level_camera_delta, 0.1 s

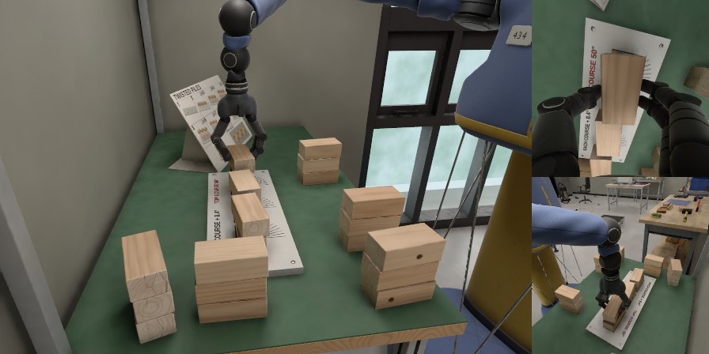R -76 358 915, 1 100 1, 96 -1 29, 55, tips 0 -39 177, 15 38 178, -15 38 178. Base. Camera 486, 0 43 90, 100 0 0

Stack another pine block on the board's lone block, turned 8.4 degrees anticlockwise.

R500520501500500500486t500514497i500489498m500489498
